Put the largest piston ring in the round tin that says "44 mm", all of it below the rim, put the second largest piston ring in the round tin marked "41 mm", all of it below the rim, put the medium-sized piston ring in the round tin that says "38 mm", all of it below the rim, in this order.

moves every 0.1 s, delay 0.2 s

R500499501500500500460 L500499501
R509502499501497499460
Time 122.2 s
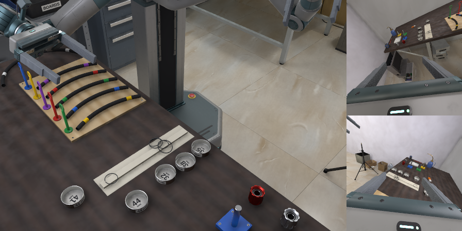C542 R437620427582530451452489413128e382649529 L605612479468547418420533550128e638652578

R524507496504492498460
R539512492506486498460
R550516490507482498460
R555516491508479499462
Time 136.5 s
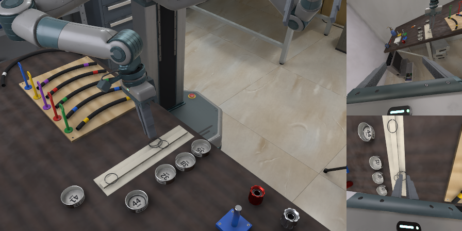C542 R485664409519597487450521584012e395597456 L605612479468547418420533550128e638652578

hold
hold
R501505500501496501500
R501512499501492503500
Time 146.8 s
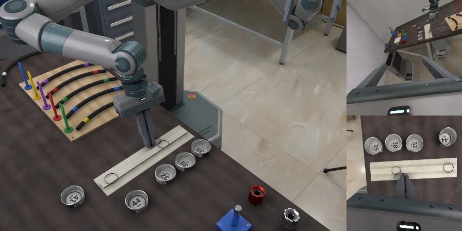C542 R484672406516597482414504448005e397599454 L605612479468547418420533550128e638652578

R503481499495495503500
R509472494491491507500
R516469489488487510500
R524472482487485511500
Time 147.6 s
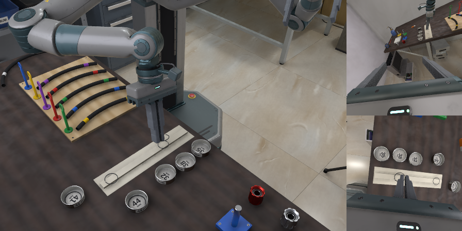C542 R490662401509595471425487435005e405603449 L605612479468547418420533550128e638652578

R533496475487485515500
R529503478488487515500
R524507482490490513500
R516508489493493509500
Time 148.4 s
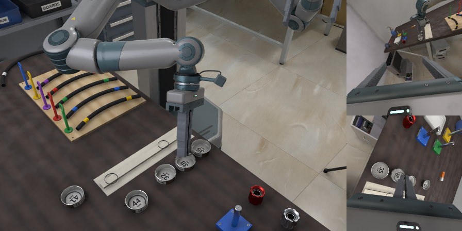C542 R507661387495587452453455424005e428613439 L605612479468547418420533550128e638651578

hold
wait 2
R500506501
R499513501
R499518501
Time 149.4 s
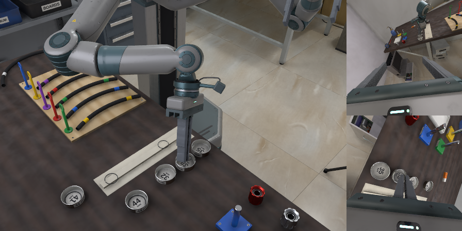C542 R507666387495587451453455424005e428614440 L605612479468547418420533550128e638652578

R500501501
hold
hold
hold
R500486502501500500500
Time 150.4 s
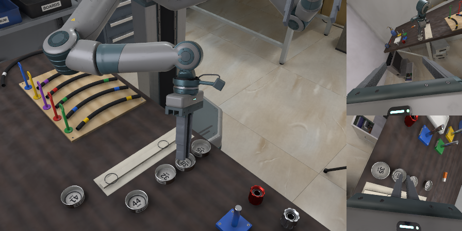C542 R507662387497588453453457423013e427613439 L605612479468547418420533550128e638652578

R494440525510498492540e488472499
R494447524509498493540
R495463518506499496534
R497479511
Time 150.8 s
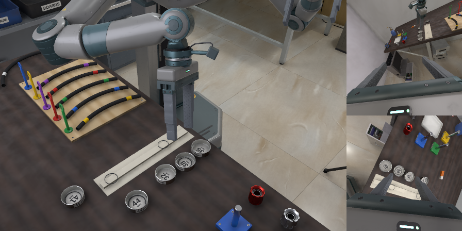C542 R505644393505592462451469418094e423605439 L605612479468547418420533550128e638652578

hold
hold
hold
hold
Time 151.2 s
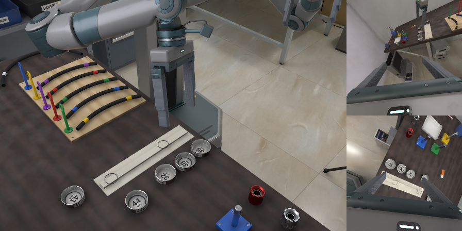C542 R504635397509594467451475416128e421600439 L605612479468547418420533550128e638652578

hold
hold
hold
hold
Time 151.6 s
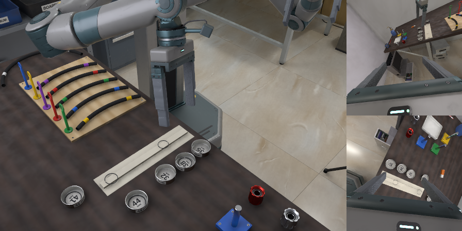C542 R504634398509594467451475416128e421600439 L605612479468547418420533550128e638652578

hold
hold
hold
hold
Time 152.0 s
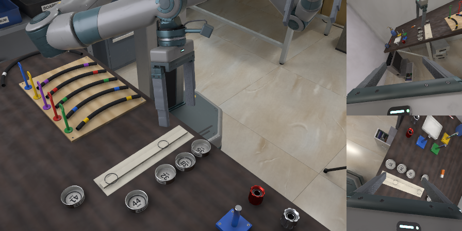C542 R504634397509594467451475416128e421600439 L605612479468547418420533550128e638652578

hold
hold
hold
hold
hold
hold
hold
R500498501
done
